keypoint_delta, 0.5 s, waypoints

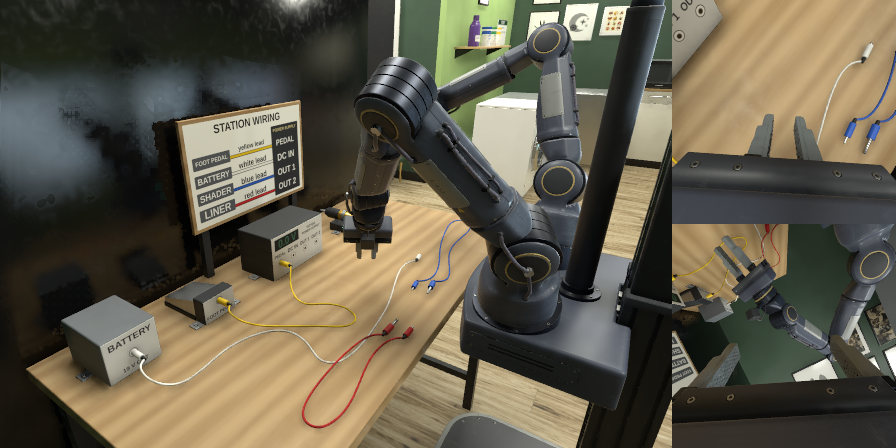R 194 232 1065, -40 31 -86, 79 -36 -50, 110. L 71 482 940, 2 88 47, 100 0 -5, 24. Base. Camera 1398, 0 39 92, 100 1 0

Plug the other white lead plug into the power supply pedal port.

R501500501499500500499500500 L625515616535501473542501503
